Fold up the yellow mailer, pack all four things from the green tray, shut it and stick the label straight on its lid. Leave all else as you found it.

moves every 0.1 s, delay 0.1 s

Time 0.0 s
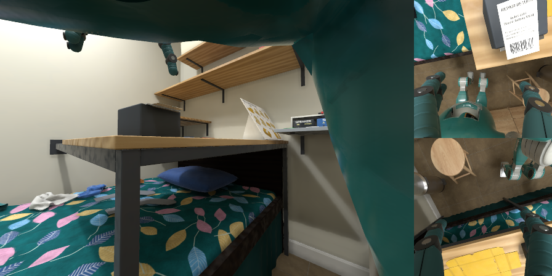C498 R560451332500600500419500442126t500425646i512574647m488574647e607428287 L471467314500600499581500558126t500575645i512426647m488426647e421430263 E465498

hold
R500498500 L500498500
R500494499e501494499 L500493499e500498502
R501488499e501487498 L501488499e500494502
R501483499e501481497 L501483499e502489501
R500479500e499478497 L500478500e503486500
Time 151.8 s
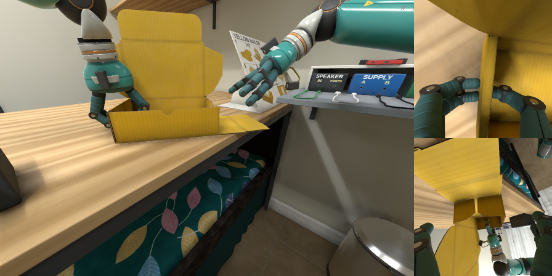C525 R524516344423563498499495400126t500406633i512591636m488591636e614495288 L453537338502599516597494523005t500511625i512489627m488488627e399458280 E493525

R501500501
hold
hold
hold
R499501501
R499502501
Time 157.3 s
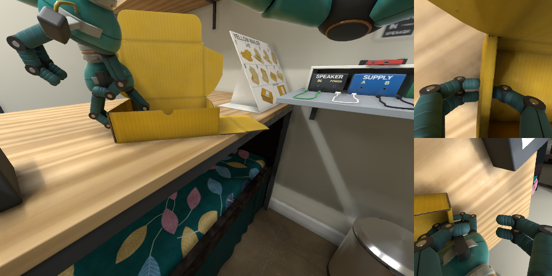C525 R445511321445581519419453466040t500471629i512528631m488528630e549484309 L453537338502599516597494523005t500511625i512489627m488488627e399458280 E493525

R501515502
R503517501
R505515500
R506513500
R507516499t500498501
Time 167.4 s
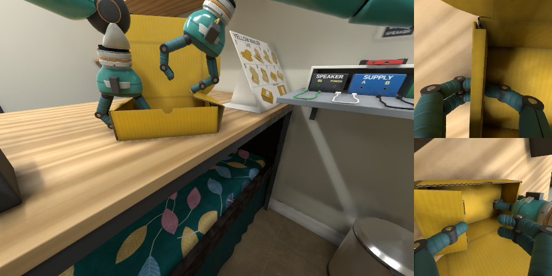C525 R489510345447584507417450473045t500468631i512530631m488530631e583483307 L452539340488599512597510521004t500510627i512488629m488488629e407459285 E493525

R530495507499499505500t500502504i500494498m500494498
R532496507499499505500t500510498i500487495m500487495
R529497507499499504500t500500498i500500501m500500501
R516499504t500497497i500504502m500504502
R504500502
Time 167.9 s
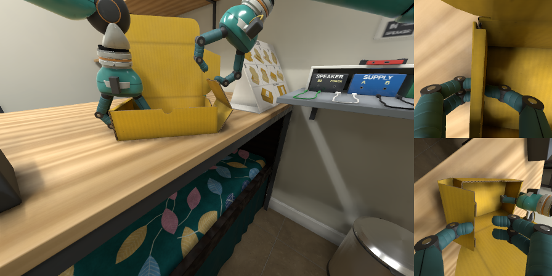C525 R506507348440580505423443472028t500476630i512521628m488521628e597485302 L452539340488599512597510521004t500510627i512488629m488488629e406459285 E493525

hold
Rt500499500
R505501501500500501500t500503500i500499500m500499500
R524500505499499503500t500506499i500497499m500497499 Lt500488495i500516489m500514491
R541502509499499505500t500510498i500494498m500494498
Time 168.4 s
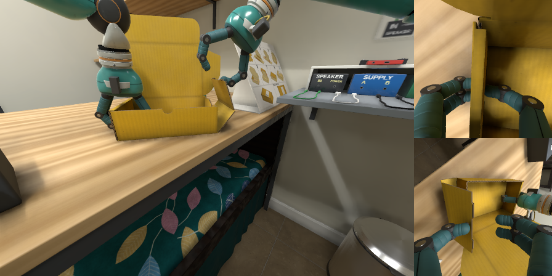C525 R508507348439579505423442472039t500471629i512527631m488528631e598485301 L452539340488599512597510521004t500510627i512488629m488488629e407459285 E493525

R545510510499499507500t500512496i500491497m500491497
R539521508498498507500t500499500i500499500m500499500
R526532506498498507500t500494503i500502502m500502502
R512537504498499507500t500493503i500504502m500504502
R494530500499499507500
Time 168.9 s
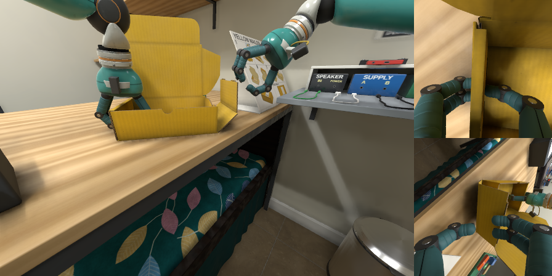C525 R528515353430571501432433471028t500478628i512522630m488522630e610491292 L452539340488599512597510521004t500510627i512488629m488488629e406459285 E493525

R480520496499499505500
R472509494499499504500
R471502494
R472499495500500502500
R472498495
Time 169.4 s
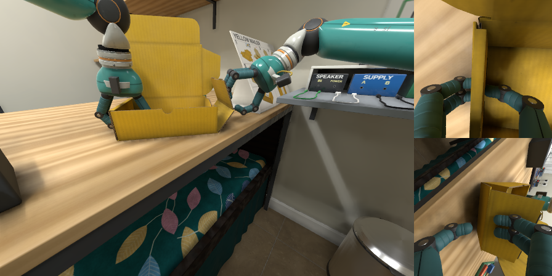C525 R518524351424564498439426471033t500475629i512524630m488524631e606499292 L452539340488599512597510521004t500510627i512488629m488488629e406459285 E493525

R474499495
R475499495500500499500
R477498496501500496500
R479499496502501492500i500501502
R486502497502503487500
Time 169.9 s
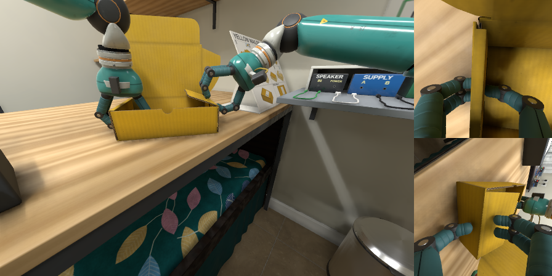C525 R504523348424565498438427471033t500474629i512524630m488524631e599499296 L452539340488599512597510521004t500510627i512488629m488488629e406459285 E493525

R491505497503504484500i500501502
R493507497504503482500
R494509497503503482500t500503502
R495509498503504482500t500504502
R496510498504504482500
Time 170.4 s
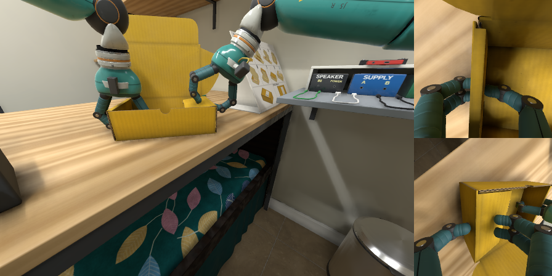C525 R502524347445583507419449472036t500472629i512525631m488524631e593489302 L451540340487598512597510521004t500509627i512488629m488488629e406459285 E493525

R496509498504503482500t500505500
R497510498503503482500
R498510498503504482500t500505499i500499500
R499509498503504483500t500506499
R499506499502502490500
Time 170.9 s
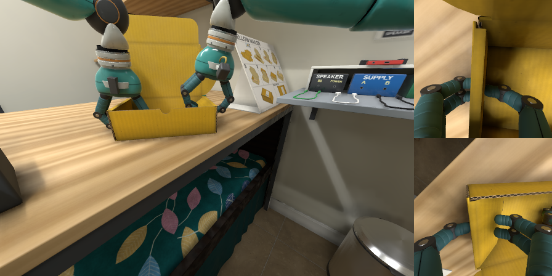C525 R502529347480596517404484477035t500473631i512526631m488524631e581482308 L451540340487598512597510521004t500509627i512488629m488488629e406459285 E493525

Rt500505498i500499500
hold
hold
Rt500503499m500499500
R499503498500500499500t500500499m500495500
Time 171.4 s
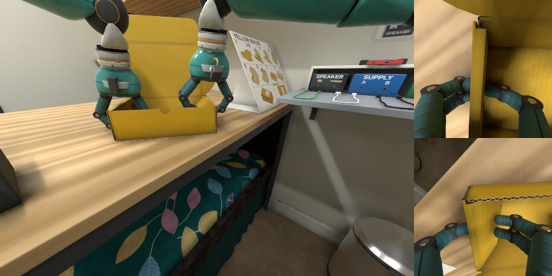C525 R502530347489597519403493478034t500474630i512525631m488524631e578481309 L451540340487598512597510521004t500509627i512488629m488488629e406459285 E493525

R499503497502500499500
R500503497502501499500m500495500
R501502497502501499500t500501500m500495500
R501502497502500499500t500502500m500499500
R501502497502500499500t500509497i500494498m500495498
